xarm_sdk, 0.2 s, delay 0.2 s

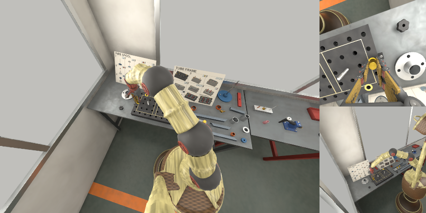R 550 435 70, 0 0 -100, 44 90 0, 23. Base. Camera 44 202 888, 49 3 -87, 7 -100 0
arm.set_servo_cartesian([549.5, 434.9, 70.3, -179.8, -0.2, 154.1])
arm.set_gripper_position(150)
base.move(0.0, 0.0, 0.0)

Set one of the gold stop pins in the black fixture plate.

arm.set_servo_cartesian([549.8, 434.9, 71.2, -179.8, -0.1, 154.1])
arm.set_gripper_position(261)
base.move(0.0, -0.1, 0.0)
